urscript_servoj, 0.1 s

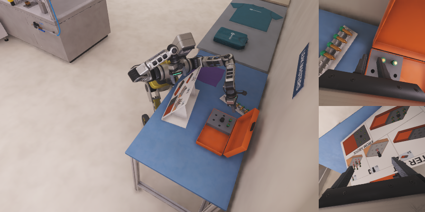R joints 141 37 -73 107 -56 104 -119, 292 -100 273, 40 16 -90, -37 93 0, 110. L joints 127 27 -119 75 -84 81 79, 592 219 115, 42 25 -87, 59 -81 5, 30. Torso joints 236. Base. Camera 1128 -705 1218, -55 30 -78, 42 90 6
servoj([2.4557, 0.6529, -1.2783, 1.8760, -0.9700, 1.8116, -2.0820]) # right
rq_move(0) # right
servoj([2.2167, 0.4628, -2.0697, 1.3113, -1.4634, 1.4110, 1.3829]) # left
rq_move(186) # left
set_torso([0.236])
set_base([0.000, 0.000, 0.0000])

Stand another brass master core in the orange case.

servoj([2.2180, 0.5399, -2.0306, 1.2411, -1.3050, 1.5345, 1.4033]) # left
set_base([0.000, 0.000, -0.0002])
